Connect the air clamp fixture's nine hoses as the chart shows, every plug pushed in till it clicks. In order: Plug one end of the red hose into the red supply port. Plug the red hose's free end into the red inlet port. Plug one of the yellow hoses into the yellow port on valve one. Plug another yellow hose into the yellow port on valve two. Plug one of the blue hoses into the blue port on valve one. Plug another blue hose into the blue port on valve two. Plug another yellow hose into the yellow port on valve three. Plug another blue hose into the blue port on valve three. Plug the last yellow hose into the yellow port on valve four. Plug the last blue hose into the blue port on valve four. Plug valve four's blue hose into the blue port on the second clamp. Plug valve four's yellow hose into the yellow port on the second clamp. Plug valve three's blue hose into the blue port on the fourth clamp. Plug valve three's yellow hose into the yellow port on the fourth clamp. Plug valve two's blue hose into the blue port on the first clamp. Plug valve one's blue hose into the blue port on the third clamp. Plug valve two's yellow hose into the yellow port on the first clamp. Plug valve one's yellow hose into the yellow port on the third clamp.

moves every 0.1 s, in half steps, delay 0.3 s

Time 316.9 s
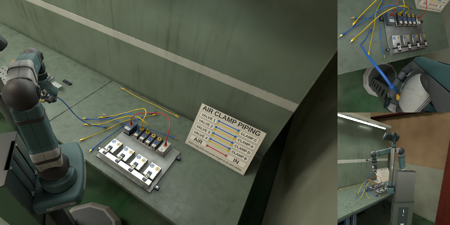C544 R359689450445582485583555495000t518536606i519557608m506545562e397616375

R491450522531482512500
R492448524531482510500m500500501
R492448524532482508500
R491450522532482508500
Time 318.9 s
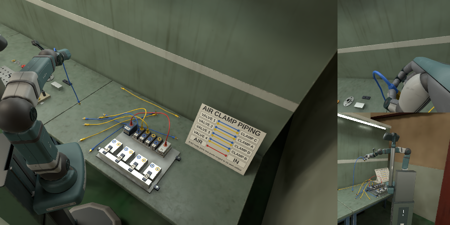C544 R374653491438561550562499579000t518536606i519557608m506545562e403616354

R576528514532510481500
R568550508528510480500
R556576505521508478500
R535594500512504481500
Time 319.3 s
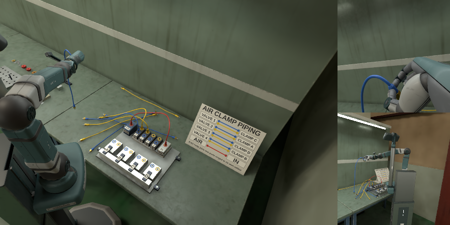C544 R390657498449553568565473571000t518536606i519557608m506545562e402616356

R516604493503502486500
R503606492496500490500
R497606497492498491500
R503606503493500493500
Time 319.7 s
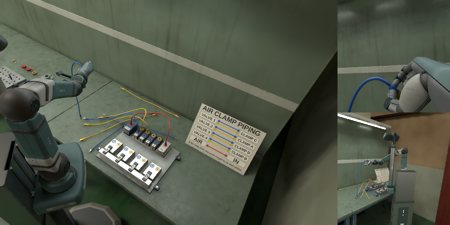C544 R400674498460551576562454563000t518536606i519557608m506545562e401615364

R512604508495502494500t503516491i504483488
R535596505497508500500t502512494i503486491m500500499
R559584499500514503500t502513493i503485490
R580564489504520507500t502511495i503487492
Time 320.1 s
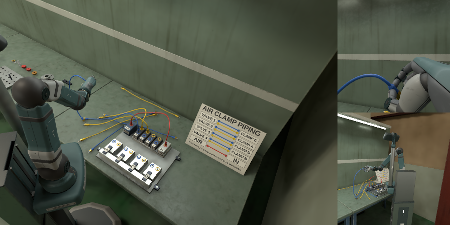C544 R401697498463557574559453566000t518536606i519557608m506545562e402616379

R593546479507524510500t502514493i503486490
R600534469508526512500t503516492i504484489m500500501
R600528464510526510500t502518490i504482487
R600526461510526510500t503520488i505481485
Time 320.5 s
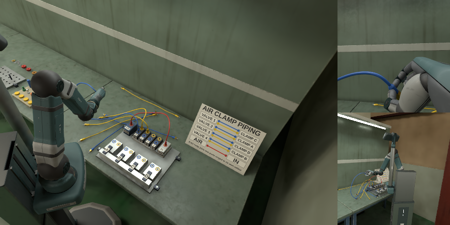C544 R415714497469555578568455558001t518536606i518557608m506545562e406621397

R602526460511526512500
R603526464511526512500
R604528465510526510500
R602532462505526514500
